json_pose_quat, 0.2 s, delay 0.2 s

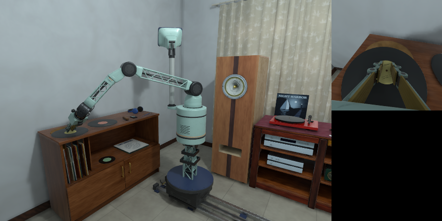R -748 841 34, 5 77 -64, 100 -7 -1, 31. Base. Camera -1666 -726 555, 83 51 -22, 52 -85 -1
{"arm": {"position": [-0.748, 0.841, 0.034], "rotation": [0.293, -0.663, -0.614, -0.310], "gripper": 0.031}, "base": [0.000, 0.000, 0.000]}

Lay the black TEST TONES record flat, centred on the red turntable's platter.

{"arm": {"position": [-0.753, 0.797, 0.031], "rotation": [0.287, -0.667, -0.614, -0.308]}, "base": [0.000, 0.000, -0.001]}
